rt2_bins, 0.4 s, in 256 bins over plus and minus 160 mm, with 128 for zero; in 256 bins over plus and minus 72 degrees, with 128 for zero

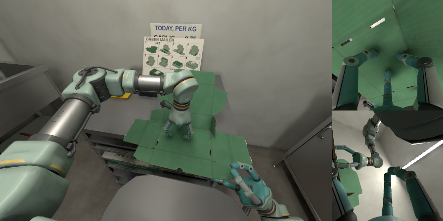R 290 -142 942, 18 72 67, -16 -65 74, 74, tips 0 -118 122, 7 4 146, -8 4 147. L 455 31 868, -1 0 -100, 100 3 -1, 53, tips 0 33 147, 32 -16 147, -30 -17 147. Base. Head 11 41. Camera 104 16 1303, 74 15 -66, 20 -98 0

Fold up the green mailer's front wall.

0 149 142 163 110 133 123 126 128 129 129 128 128 128 128 128 128 128 128 128 128 128 128 191 128 128 128 126 127 128 129 128 128 128 128 128 128 128
